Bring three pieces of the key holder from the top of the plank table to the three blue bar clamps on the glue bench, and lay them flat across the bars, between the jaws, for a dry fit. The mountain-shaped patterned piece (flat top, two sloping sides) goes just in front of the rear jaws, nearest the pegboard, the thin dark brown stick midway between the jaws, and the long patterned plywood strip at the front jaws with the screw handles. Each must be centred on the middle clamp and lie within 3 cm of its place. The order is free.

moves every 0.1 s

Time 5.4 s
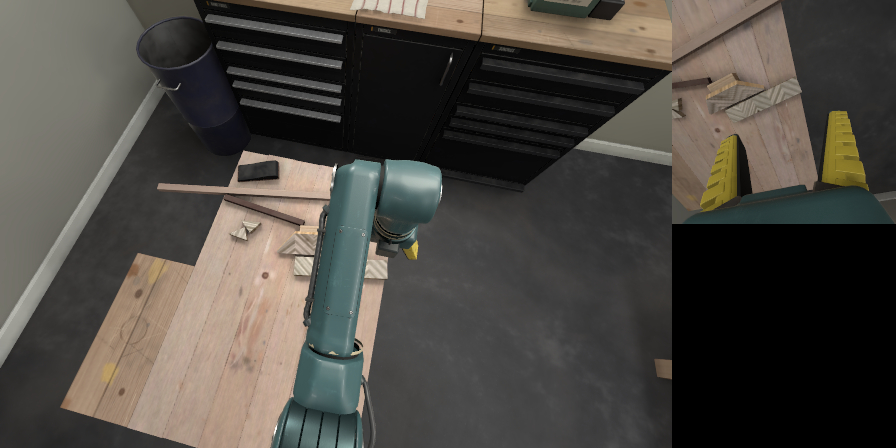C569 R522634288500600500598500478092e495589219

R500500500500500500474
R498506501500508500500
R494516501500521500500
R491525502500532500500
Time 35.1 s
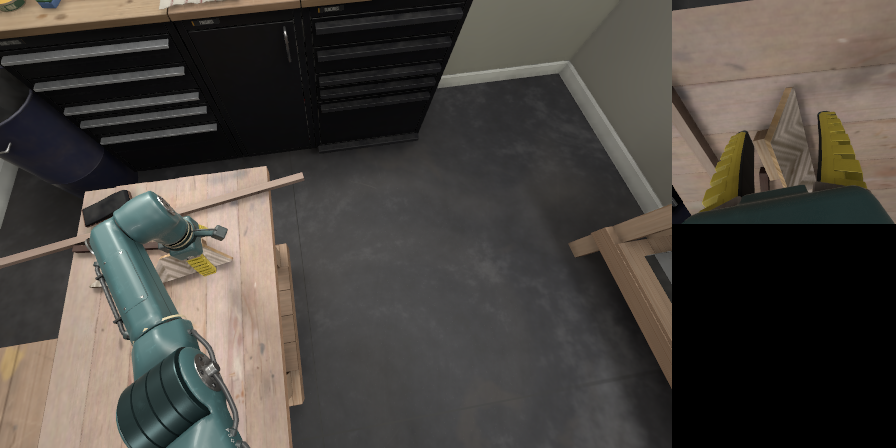C569 R419670295500600500532500405078e453595230

R500523500
R499521500
R500518500
R500513500
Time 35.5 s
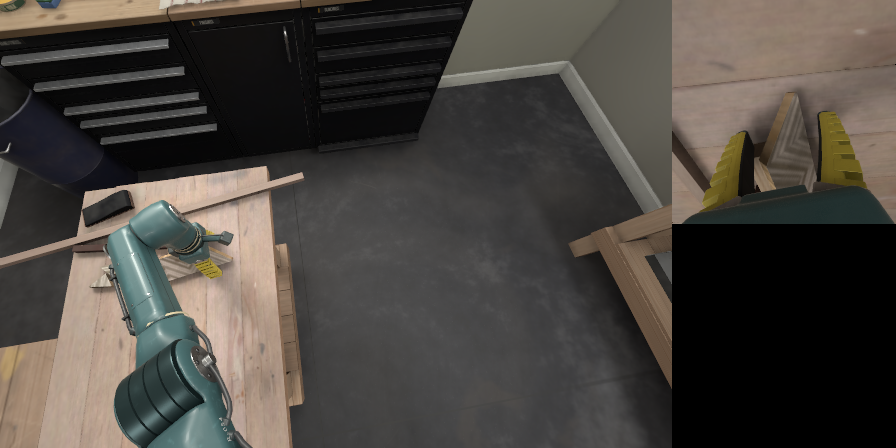C569 R419679295500600500532500405078e451596232

R500507500e502506499
hold
hold
hold
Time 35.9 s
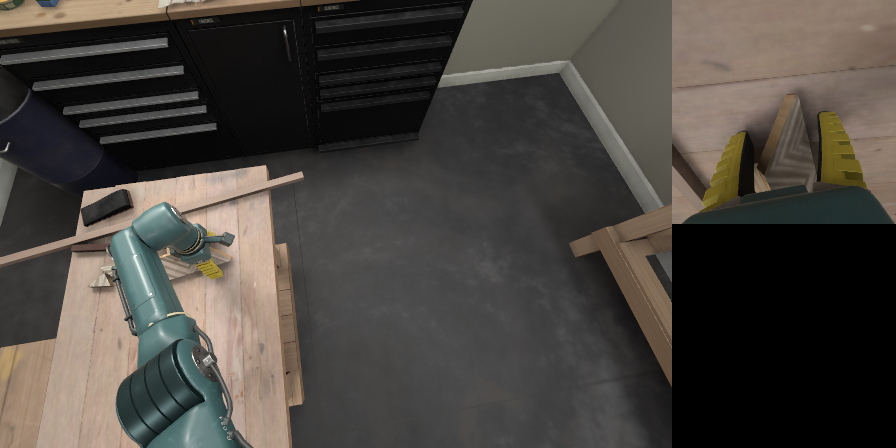C569 R419680295500600500532500405078e451597232

R502500494500500500491
R505500487
R507501482
R506501483
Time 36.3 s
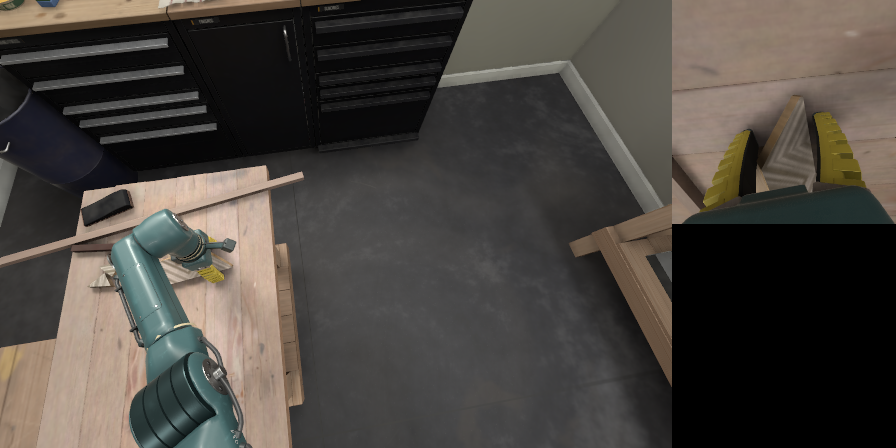C569 R421680290500600500532500405070e454600227

R505500483
R506500482
R507501482
R506501482
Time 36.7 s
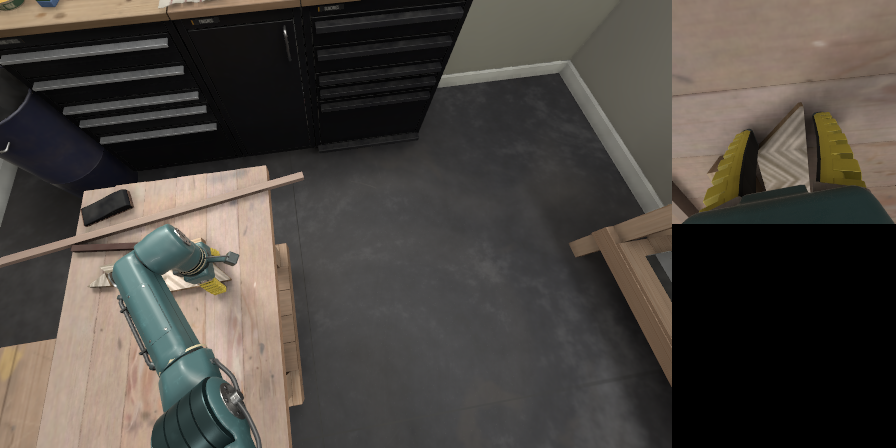C569 R424680283500600500532500405070e459605219

R506501482
R506500482
R504500486500504500500
R501500491500509501500
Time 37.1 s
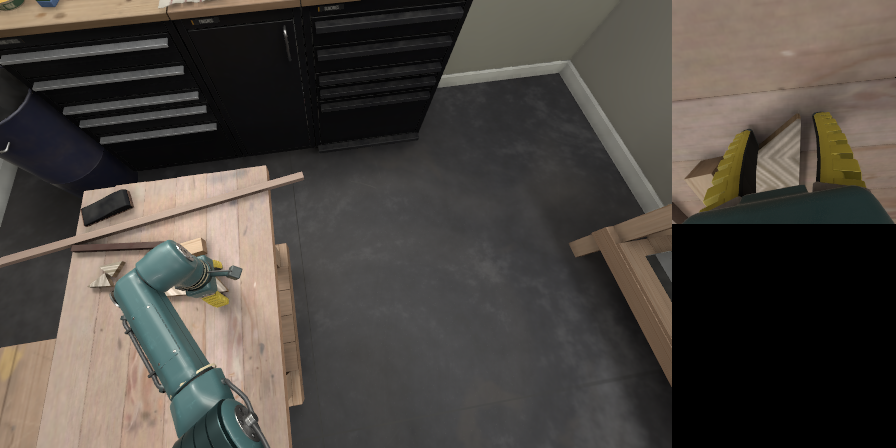C569 R426680276500600501530501404070e464608212

R500501496499513500500
R499501499499515500500
R499500501500510500500
R500500500
